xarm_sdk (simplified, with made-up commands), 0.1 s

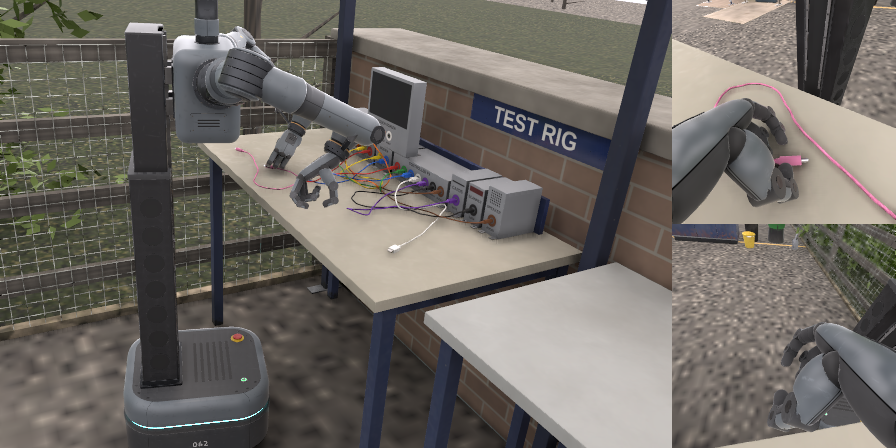R 279 -436 990, 4 -47 -88, -97 19 -15, 18, tips 17 23 108, 26 71 109, 6 44 75, -13 40 67. L 272 265 854, -38 27 -88, 32 94 15, 13, tips 17 -26 108, 26 -67 109, 6 -44 75, -13 -40 67. Base. Camera -25 -1766 1568, 24 88 -41, 97 -23 7
right.set_servo_cartesian([279.4, -436.2, 990.2, -170.4, -26.7, -105.3])
right.set_gripper_position(161)
right.move_thumb(17.3, 22.5, 107.8)
right.move_index(26.1, 70.5, 109.1)
right.move_middle(5.6, 43.9, 74.5)
right.move_ring(-13.1, 40.0, 67.0)
left.set_servo_cartesian([272.3, 265.1, 853.7, 170.3, -26.4, 165.6])
left.set_gripper_position(111)
left.move_thumb(16.9, -26.1, 108.0)
left.move_index(25.8, -66.6, 108.8)
left.move_middle(5.6, -43.7, 75.1)
left.move_ring(-13.1, -40.0, 66.9)
base.move(0.0, 0.0, 0.0)

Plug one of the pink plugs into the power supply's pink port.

right.set_servo_cartesian([279.5, -436.3, 990.1, -170.4, -26.7, -105.3])
right.set_gripper_position(163)
right.move_thumb(17.3, 22.3, 107.8)
right.move_index(25.8, 70.7, 109.1)
right.move_middle(5.6, 43.9, 74.6)
right.move_ring(-13.0, 40.0, 66.9)
left.set_servo_cartesian([272.6, 266.1, 847.5, 170.2, -26.3, 165.3])
left.set_gripper_position(110)
left.move_thumb(16.9, -26.3, 108.0)
left.move_index(25.8, -66.5, 108.9)
left.move_middle(5.6, -43.7, 75.8)
left.move_ring(-13.1, -40.0, 67.4)
